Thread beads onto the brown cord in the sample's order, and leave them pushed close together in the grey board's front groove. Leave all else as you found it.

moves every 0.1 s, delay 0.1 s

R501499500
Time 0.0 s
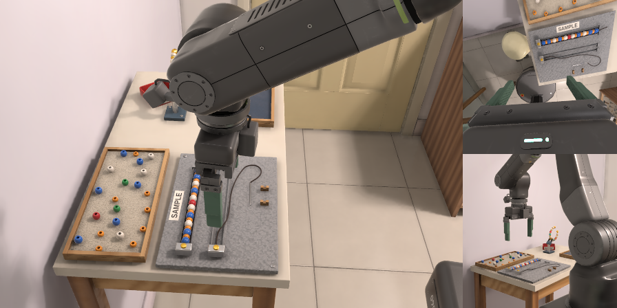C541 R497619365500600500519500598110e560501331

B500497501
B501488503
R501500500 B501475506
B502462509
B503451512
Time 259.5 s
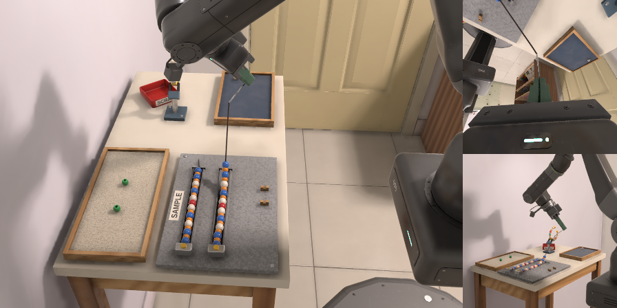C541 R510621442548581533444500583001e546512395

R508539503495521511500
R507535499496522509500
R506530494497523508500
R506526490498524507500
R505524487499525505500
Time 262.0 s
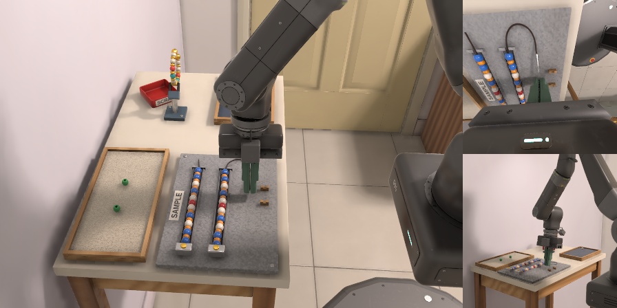C541 R509655400500599483600499491001e543513392

R493508489511513499500
R495507492510509498500
R497505495508506499510
R499503498504503500508
hold
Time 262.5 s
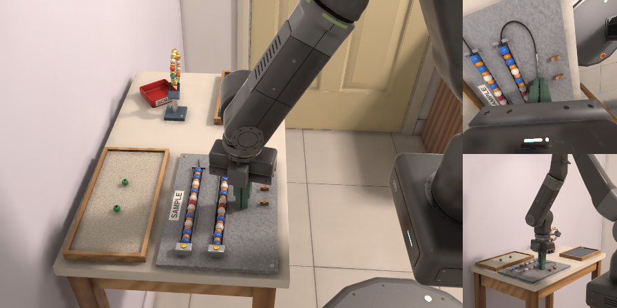C541 R506659396500600499596500472001e540515382

hold
hold
hold
R500490500
R500480501500498500500
R501477505500491500500
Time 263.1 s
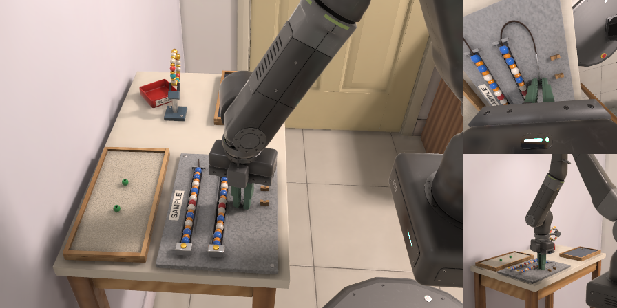C541 R505658395500600499596500472009e541515382

R500480510500484500500
R499489514500478500500
R499497515500474500500
R499501516500472500500
R498501516500472500500
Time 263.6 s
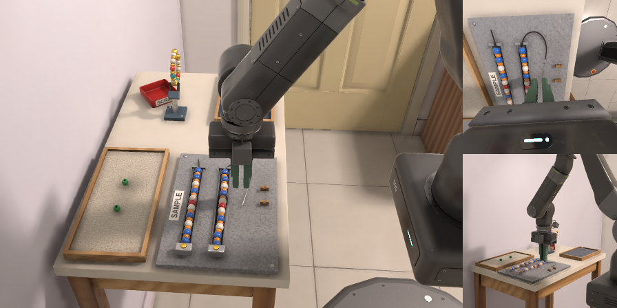C541 R505650401500600499600500503009e547510385

R498500516501472500500
R497500515501472500500
R497500515500472500500
R497501515500472500500
R497501515500472501500
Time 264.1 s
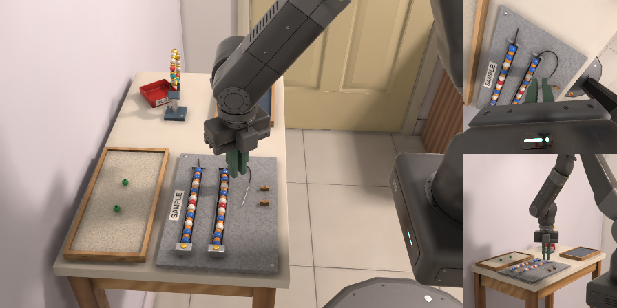C541 R503651409500600500585500552009e545512390

R496501514500472501500
R496500514500473500500
R496500514500473500500
R496500514500472500500
R496501513500472500500
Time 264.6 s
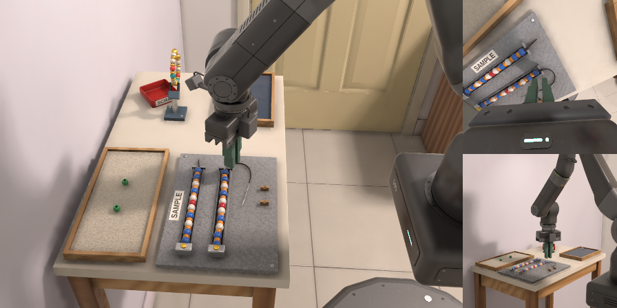C541 R501651417500600499549501587009e543513395

R496501512501474500500
R496502511501477501500
R498506506500485500500
R500509502
R500507500
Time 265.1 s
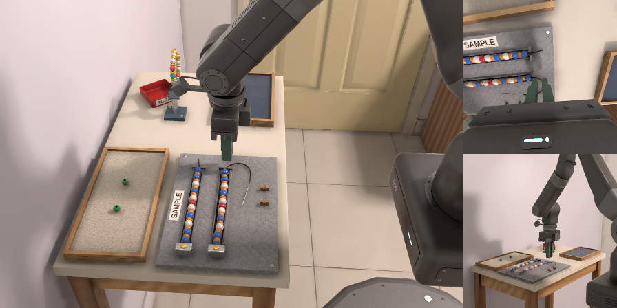C541 R499653423500600500508500600009e541516398

hold
hold
hold
hold
R501503497500500501500
R500507494
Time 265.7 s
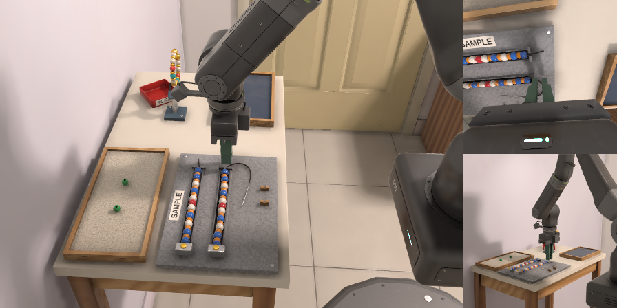C541 R498655423500600500508500600009e539517399

R500506493
R500502494
R501499496
R501499497
hold
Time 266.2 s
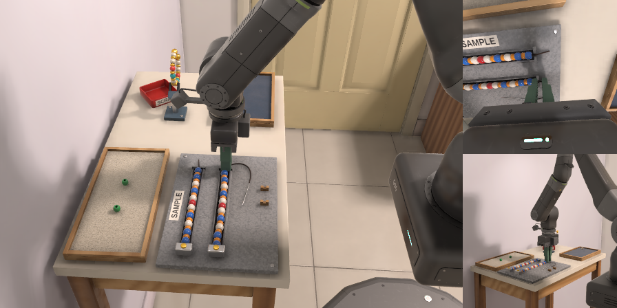C541 R498657420500600500508500600009e538518397

hold
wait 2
R501499500
R501499501
hold
R501500501
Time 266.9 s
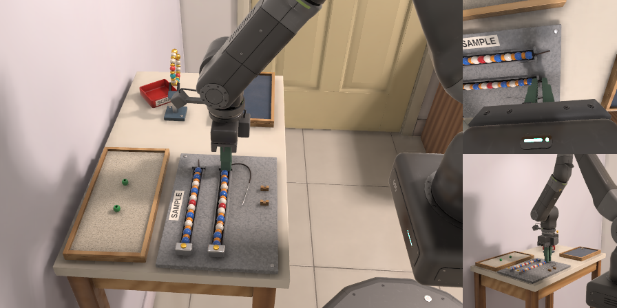C541 R498657420500600500508500600009e538518397

hold
hold
hold
R501494503
R502486506
R504472507
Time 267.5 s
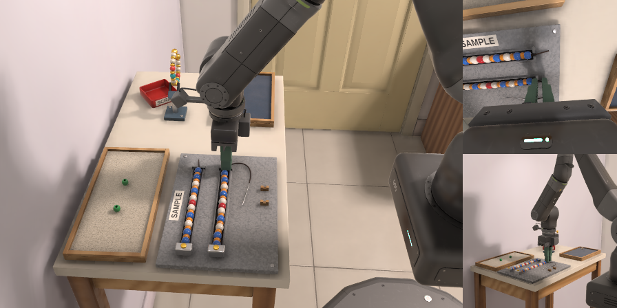C541 R498656421500600500508500600009e538517398

R506460507500499500540
R509453507501499500540
R510453506501500500540
R509462503500501500540
R506474502500500500540
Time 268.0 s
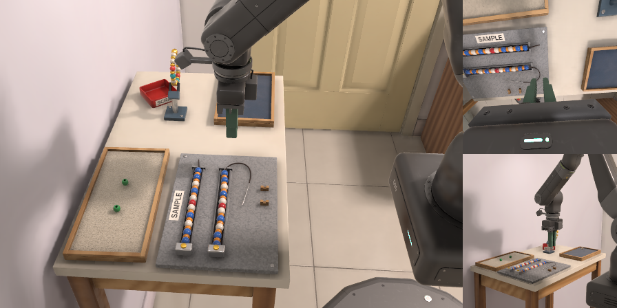C541 R502636425499600500507500600024e554506397

R503487501500500500525
hold
hold
hold
R501499500
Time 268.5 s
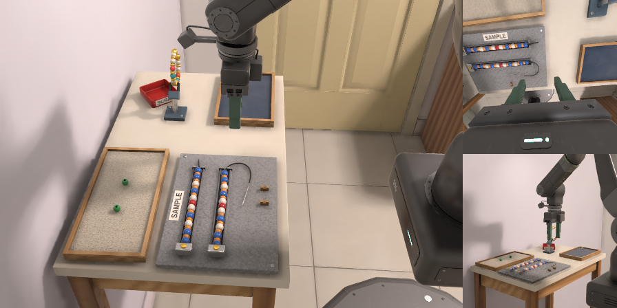C541 R503629425499600500507500600070e560503396

hold
hold
hold
hold
hold
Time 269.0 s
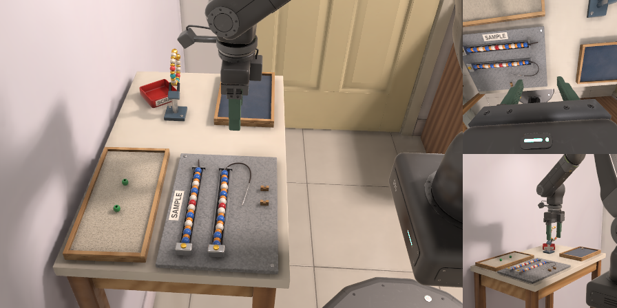C541 R503629426499600500507500600070e560503396

hold
hold
hold
hold
hold
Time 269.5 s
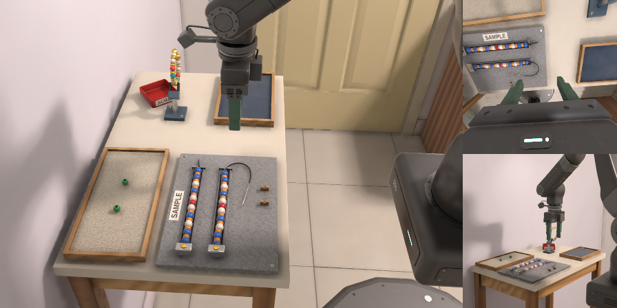C541 R503629426499600500507500600070e560503396

done
